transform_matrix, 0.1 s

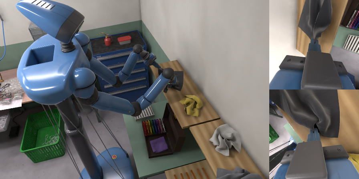R 634 -1 484, 22 44 -87, 90 -44 0, 2. L 616 195 527, 64 -26 -72, -75 1 -66, 2. Base. Camera 201 -1064 1463, 12 75 -66, 97 -24 -9
right matrix: 0.385 0.897 0.219 0.634 0.784 -0.443 0.436 -0.001 0.488 0.004 -0.873 0.484; gripper: 0.002
left matrix: -0.183 -0.749 0.637 0.616 -0.965 0.011 -0.263 0.195 0.190 -0.663 -0.724 0.527; gripper: 0.002
base: 0.000 0.000 0.000

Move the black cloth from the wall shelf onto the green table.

right matrix: 0.328 0.901 0.285 0.633 0.789 -0.427 0.442 -0.003 0.520 0.081 -0.851 0.497; gripper: 0.000
left matrix: -0.182 -0.749 0.637 0.616 -0.965 0.010 -0.263 0.195 0.191 -0.663 -0.724 0.527; gripper: 0.001
